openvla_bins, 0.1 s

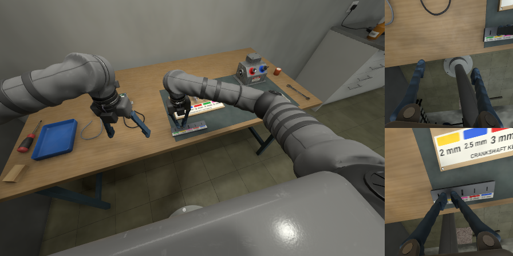R -59 -18 701, 0 59 80, 96 -23 17, 10. L -239 20 526, 0 59 80, 100 -1 1, 124. Camera 596, 0 -60 -80

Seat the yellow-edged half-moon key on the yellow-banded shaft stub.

127 132 129 128 128 128 21 128 128 128 128 128 128 255
